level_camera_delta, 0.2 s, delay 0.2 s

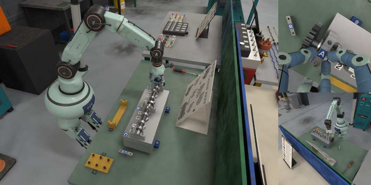R 101 754 956, 6 99 13, -33 15 -93, 18, tips 0 -25 146, 12 8 143, -9 8 144. Base. Camera 945, -1 66 75, 100 2 0

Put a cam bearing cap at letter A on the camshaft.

R500471506500497500518t500495500i510505502m488505502 B500500500
